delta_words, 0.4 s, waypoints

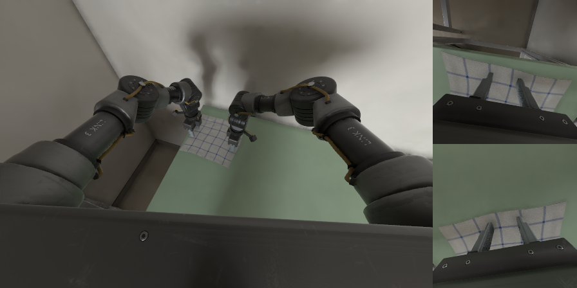R 96 689 426, 0 100 0, -38 0 -92, 50. L -122 689 518, 0 100 0, 39 0 92, 50. Base. Head 3 58. Camera 1512, 0 85 53, 100 0 0

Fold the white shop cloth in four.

R down 9 tipaway 0 L down 10 B500500500 E499500
